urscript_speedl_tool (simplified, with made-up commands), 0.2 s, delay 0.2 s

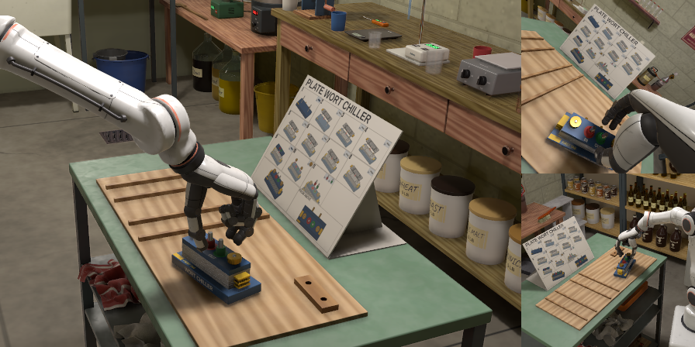R -61 695 1291, -1 100 0, 83 1 56, 50, tips 21 31 177, 34 102 178, 9 103 178, -14 57 94, -30 56 84. Base. Camera 806, 1 40 92, 100 -3 0

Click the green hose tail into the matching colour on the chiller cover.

speedl(in_tool([0.019, -0.049, -0.166, 0.00, 0.00, 0.00]), a=5)
rq_move(160)
set_thumb([0.000, 0.000, 0.000])
set_index([0.000, 0.000, 0.000])
set_middle([0.000, 0.000, 0.000])
set_ring([0.000, 0.000, 0.000])
set_little([0.000, 0.000, 0.000])
set_base([0.000, 0.000, 0.00])
